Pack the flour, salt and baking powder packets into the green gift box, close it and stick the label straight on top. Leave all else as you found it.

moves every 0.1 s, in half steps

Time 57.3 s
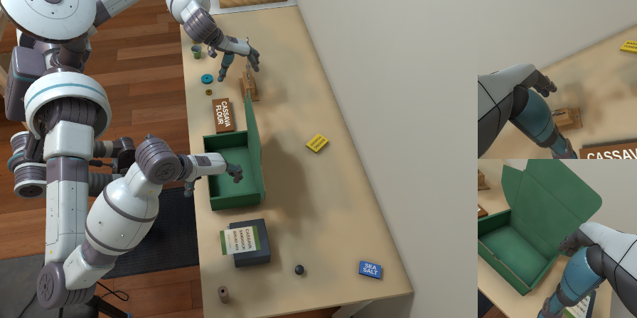C557 R472720375501600500592499538119t521486652i530630654m506630655e378735309 L492728496500600500407500462119t521513652i530370654m506370654e419680592

hold
R500496500 L500496500
R500486500e511500505 L500484500e498488498
R500470498e515494508 L500468500e496474499
R500456498e517482508 L500454500e494460497
R498448500500500500500e519470505 L498446500e492452497
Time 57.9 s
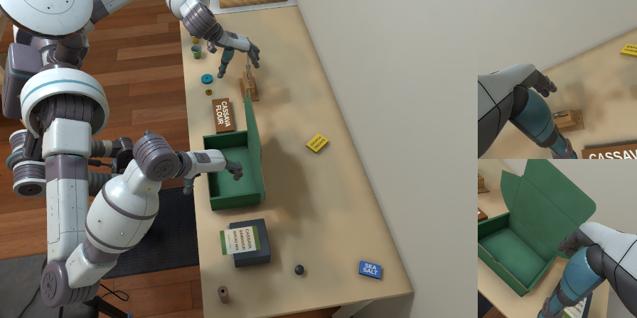C557 R472715374501600501592499538119t521486652i530630654m506630655e381733310 L492722496500600500407500462119t521513652i530370654m506370654e418675592

R498438502e525464505 L498438500e491448495
R500442500e519462504 L500442500500500498500e492448497
R500448500e512462502 L500450500e494450497
R500454500e508464503 L500456500e494454497
R500452500e510464503 L500450500e493452495
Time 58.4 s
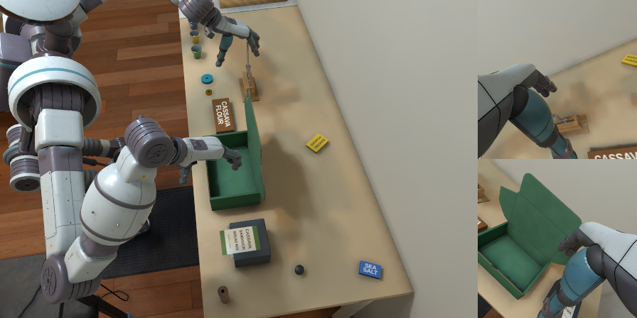C557 R472701374501600501592499538119t521486652i530630654m506630655e385724311 L492708496501600500407501462119t521513652i530370654m506370654e416662591

R500454500e508464503 L500452500e494452497
R500452500e508464503 L500452500e494452497
R500452500e511462505 L500454500e493452495
R500450500e511462505 L502452500e493450495
R500452500e511464505 L502454502e493450495
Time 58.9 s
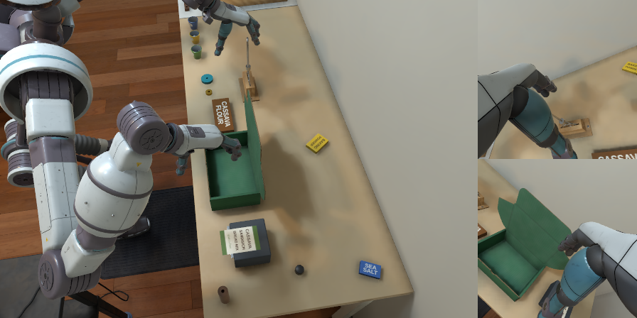C557 R472689374501600501592499538119t521486652i530630654m506630655e388714312 L492696496501600500407501462119t521513652i530370654m506370654e415650590

R500462500e507470507 L500462502e494456497
R500476500e503480508 L498478500500500502500e494468499
R502490500e503494508 L500494500
Re505502505
hold
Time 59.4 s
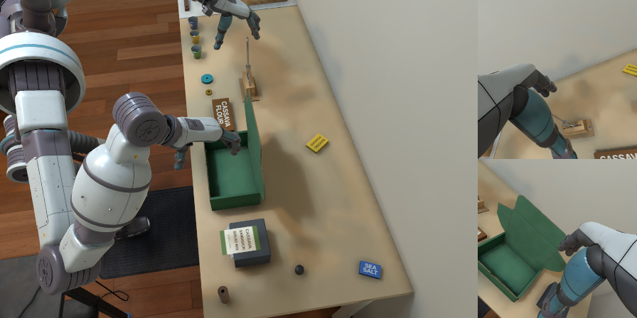C557 R472683375501600501592499539119t521486652i530630654m506630655e389710313 L492691496500600500407500462119t521513652i530370654m506370654e414643589

R500498500
hold
hold
hold
Re486480490
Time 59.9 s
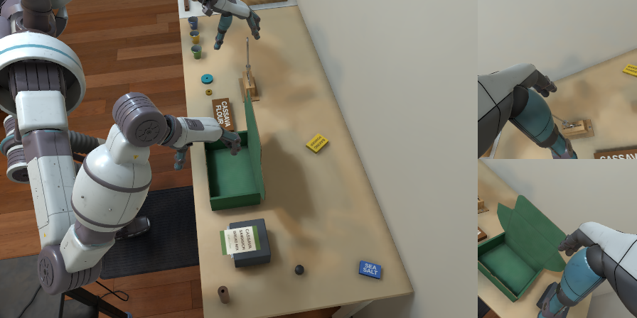C557 R472683375501600501592499539119t521486652i530630654m506630655e389711313 L492691496500600500407500462119t521513652i530370654m506370654e414643589

Re475466481
Re471466480
R498500500500500500500e476470483
Re478468485
Re478468485
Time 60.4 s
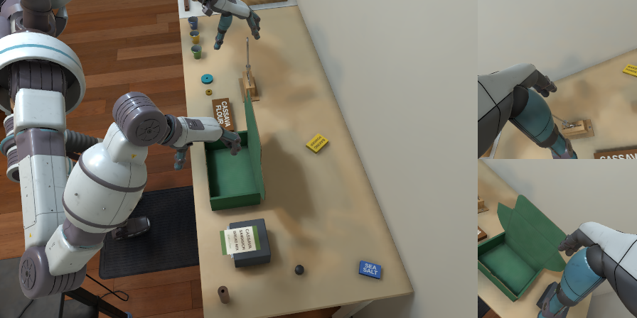C557 R472683374501600500592499538119t521486652i530630654m506630655e383703309 L492691496500600500407500462119t521513652i530370654m506370654e413643589

R502500502e480468487
Re478468487
Re474468485
Re476470487
Re478470489
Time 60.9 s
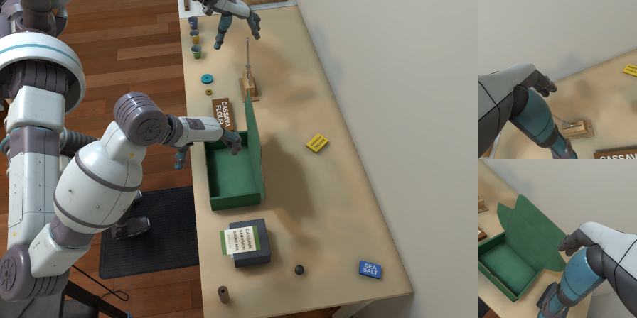C557 R472683374501600500592499538119t521486652i530630654m506630655e378695305 L492691496500600500407500462119t521513652i530370654m506370654e413643589

Re481470491
Re481468491
Re481470491
Re483468492
R500500500e481468493
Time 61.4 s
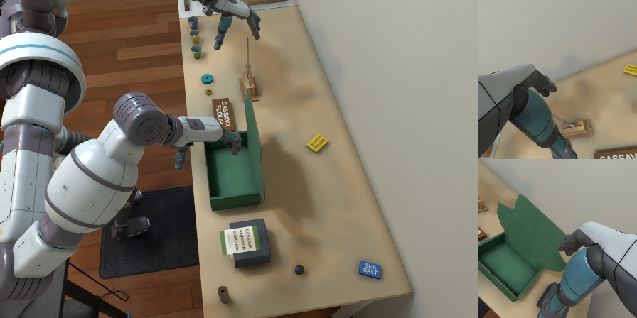C557 R472683374501600500592499538119t521486652i530630654m506630655e373687303 L492691496500600500407500462119t521513652i530370654m506370654e413643589

Re477468491
Re479468493
Re483468494
Re479466493
Re481464495
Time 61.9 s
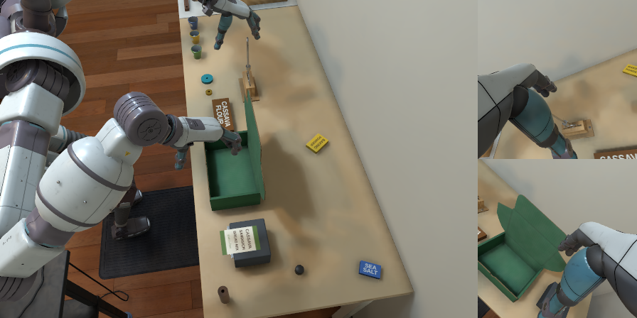C557 R472683374501600500592499538119t521486652i530630654m506630655e368679301 L492691496500600500407500462119t521513652i530370654m506370654e413643589

R500500502e481466495
Re483466494
R500500500502500500500e482464498
Re482464498
Re482464498
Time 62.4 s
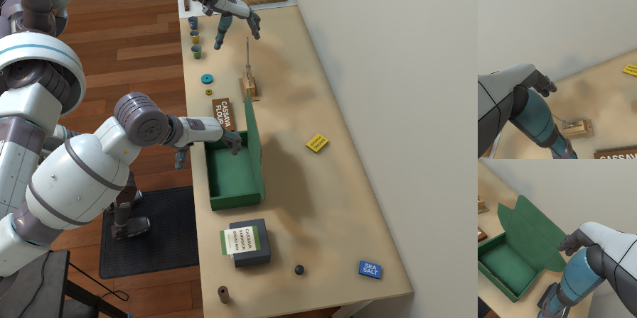C557 R472683375500600500592499538119t521486652i530630654m506630655e363669300 L492691496500600500407500462119t521513652i530370654m506370654e414643589

Re482462498
Re480458499
R500502500e482458500
Re482462500
hold
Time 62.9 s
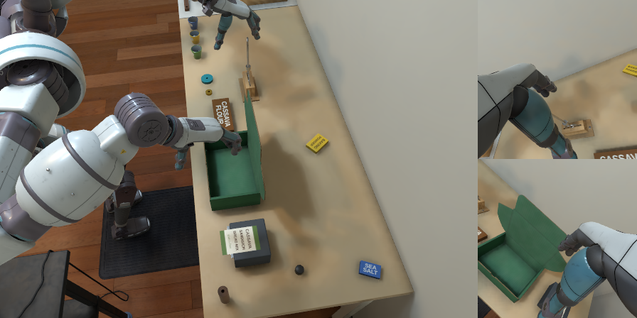C557 R472683375501600500592499539119t521486652i530630654m506630655e359660300 L492691496500600500407500462119t521513652i530370654m506370654e413643589

hold
hold
L494500501
L456498506500494500500t500497501i500503501m500504500
L413496510500490498500t500493501i500507501m500507500
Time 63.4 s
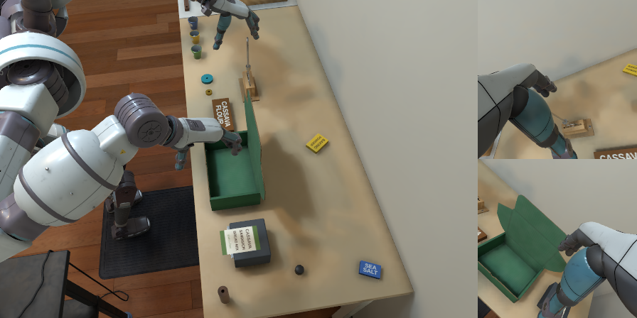C557 R472683374501600501592499538119t521486652i530630654m506630655e359659300 L490691496500600500408500461119t521513652i530371654m506371654e413643590

L387494513500488498500t500490501i500510501m500510500
L383494514500488500500t500490500i500510500m500510500
L385494514502486500500t500496500i500503500m500505500e465452525
L387494513502486500500t500496500i500504500m500505500e456418520
L387492511502486502500t500496500i500502500m500501500e453400512
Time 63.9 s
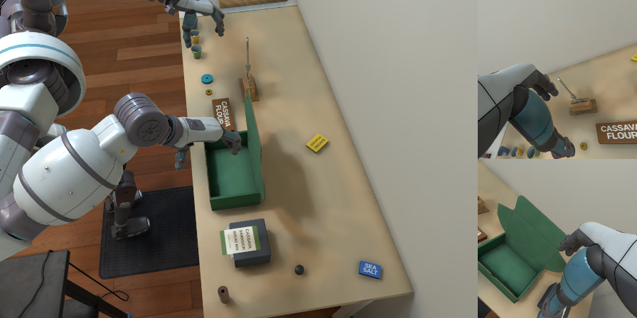C557 R472683375501600501592499538119t521486652i530630654m506630655e359659300 L462690500503600501413503451097t522501653i530383655m506383654e404634598

L391494513500488502500t500487501i500507501m500504500e450404507
L428496508500492502500t500499500i500500499m500502500e466432503
L470498504i500500499m500501500
hold
L504500501
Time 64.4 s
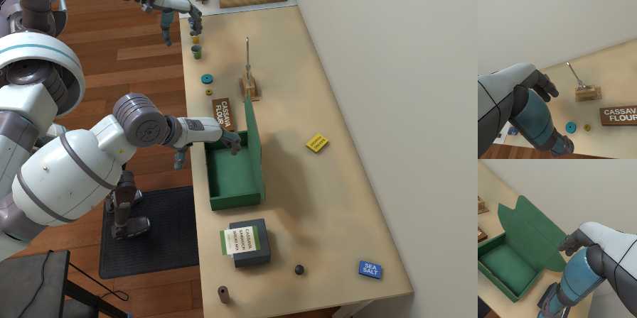C557 R472683374501600501592499538119t521486652i530630654m506630655e359659300 L447689502503600501416503446091t522497653i530386654m506386654e397621599

Lt500501500
L498500500
L495502497498498502500
L497508492494498503500
L496514488489496506500e501508504
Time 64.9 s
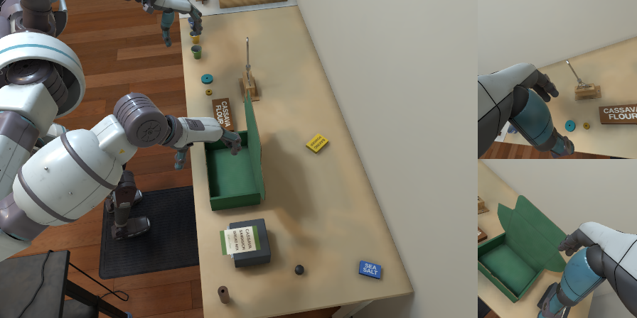C557 R472683374501600500592499538119t521486652i530630654m506630655e359659300 L446689501501600500416501445092t521498653i530386654m506386654e397622599

L494520483483494508500e499510506
L491522477477490511500e501516506
L486526472472486514500e501522508
L483528466468484518500e501524510
L480530458465480521500e504530512
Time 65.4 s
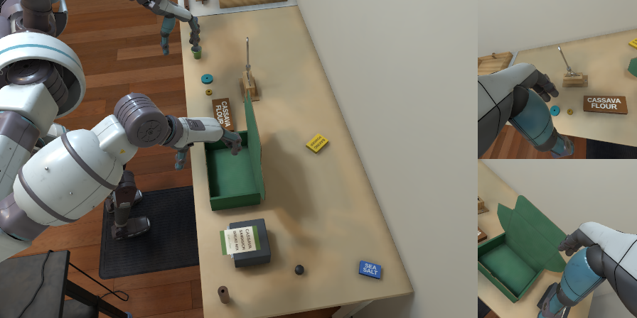C557 R472683374501600501592499538119t521486652i530630654m506630655e359658300 L444694495493598482422484440092t521498653i530386654m506386654e397626601

L479530452459476524500e504538512
L479526448455472528500e500538516
L478522444452468531500e498540516
L477514438448462535500e498544516
L479506436447456542500e498552518
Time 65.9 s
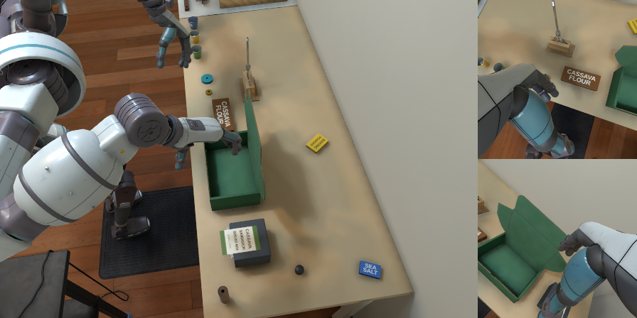C557 R472683374501600500592499538119t521486652i530630654m506630655e359659300 L438701481481581445445445437092t521498653i530386654m506386654e398635604

L485498433444450548500e498556518
L493490434443446552500e496558517
L502480437443442556500e494560517
L510472442444438564500e493566519
L524464450443434570500e489566520
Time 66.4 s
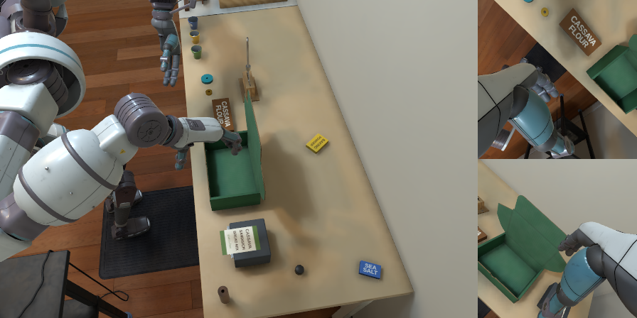C557 R472683374501600501592499538119t521486652i530630654m506630655e359658300 L436695461493533406512407466092t521498653i530386654m506386654e398649607

L539462460442430579500e486570518
L557460472443428584500e484574518
L571462486444428590500e484578514
L585468503444428596500e480578517
L587472514444432594500e478570515
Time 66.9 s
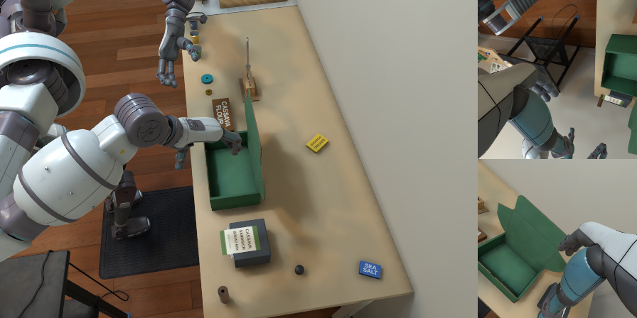C557 R472683374501600501592499538119t521486652i530630654m506630655e359659300 L453684455543501410574442535092t521498653i530386654m506386654e394666611

L577470518447438586500e478552515
L559462518449444573500e478536513
L547462520455448567500e478524515
L542472527456450564500e479526511
L543484531459452566500
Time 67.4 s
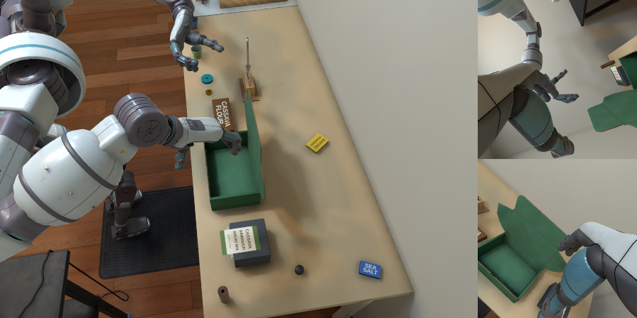C557 R472683374501600501592499538119t521486652i530630654m506630655e359659300 L470677461578512439559515579092t521498653i530386654m506386654e390673615

L536502525461454570500
L528520516464458574500
L517532508466458573500
L511542509468458573500e513496490
L506550513468456573500e513488492
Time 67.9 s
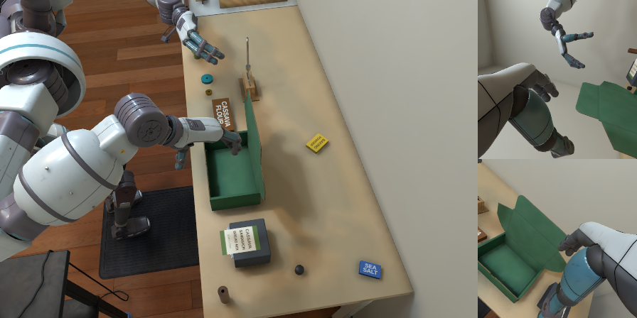C557 R472683374501600500592499538119t521486652i530630654m506630655e359658300 L476682466579545459508559581092t521498653i530386654m506386654e390671614

L501556520469454571500e511482494
L493562525473452566500e513482490
L488564528476452562500e513478490
L480568531480452559500e513478490
L475566536484450557500e515476488
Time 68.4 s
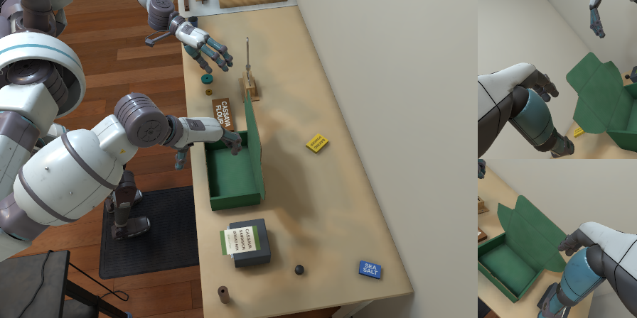C557 R472683375501600500592499538119t521486652i530630654m506630655e359659300 L475699472556578471443561554092t521498653i530386654m506386654e393668613

L469564539485450553500e513476490
L465562543488448548500e515476488
L462558546492450544500e511476492
L458554548497450539500e515476488
L456548550501452534500e513476490
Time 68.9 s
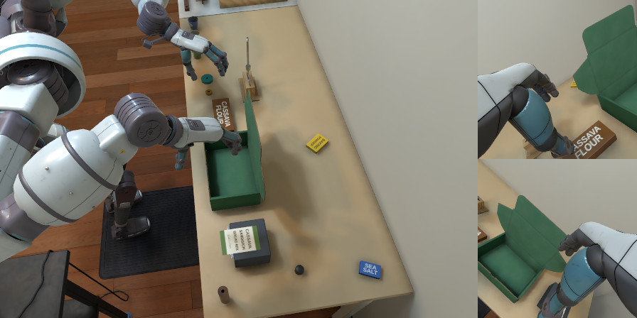C557 R472683374501600500592499538119t521486652i530630654m506630655e359659300 L464717484528594480405530510092t521498653i530386654m506386654e395663611

L454544549502454530500e513478490
L454540549504456526500e511482492
L456532548505460524500e509480493
L456528548507462519500e511478488
L458522544508466517500e509482493
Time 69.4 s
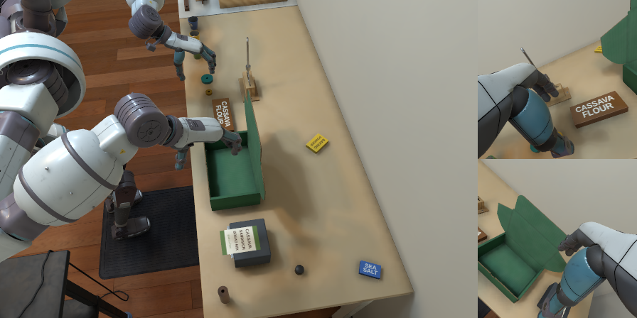C557 R472683374501600500592499538119t521486652i530630654m506630655e359659300 L452727497512599489404509474092t521498653i530386654m506386654e396659610

L461518542510468515500e511488490
L465512537510472513500e509486493
L468510535509476509500e509484491
L472508528509480507500
L477504523509484505500
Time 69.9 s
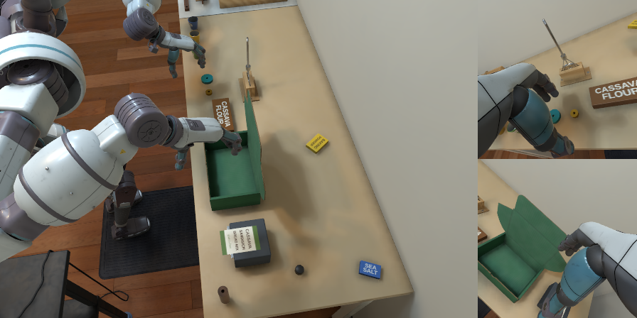C557 R472683374501600500592499538119t521486652i530630654m506630655e359659300 L443730507505600497412503453092t521498653i530386654m506386654e398657608

L482502519507488505500
L488502514505490503500e505492493
L491502509505494503500
L497500505
hold
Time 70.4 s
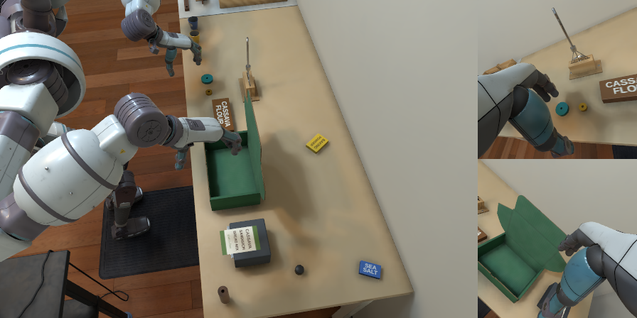C557 R472683374501600500592499538119t521486652i530630654m506630655e359659300 L440731511502600501416502446092t521498653i530386654m506386654e399656608

hold
hold
B502501496
B507504485
B514508469
B522512452
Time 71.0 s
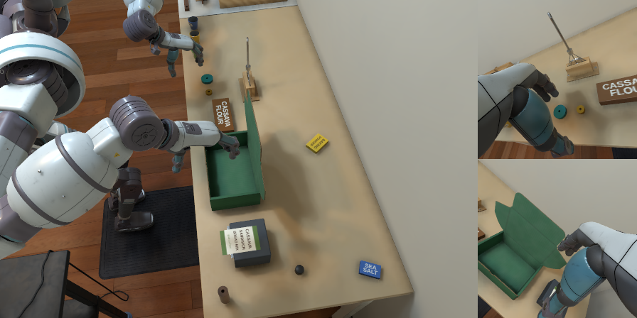C557 R470683371501600501594499535119t521486652i530630654m506630655e354659301 L443731508502600501414503450092t521498653i530386654m506386654e406656607

B528514439
B533516429
B535517425
B535518424
B533517429
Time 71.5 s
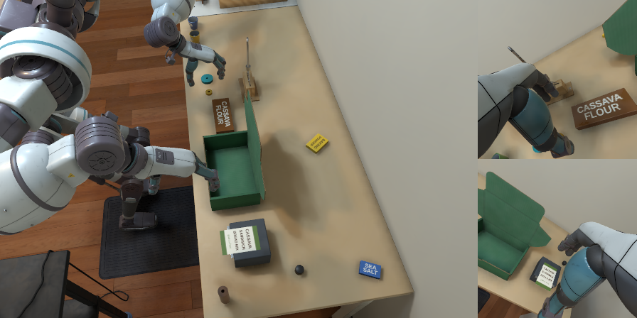C557 R457683352501600500599499512119t521486652i530630654m506630655e327659311 L464731491502600501404502472092t521498653i530386654m506386654e450656596

B529515438
B523511451
B515508466
B507504483
hold
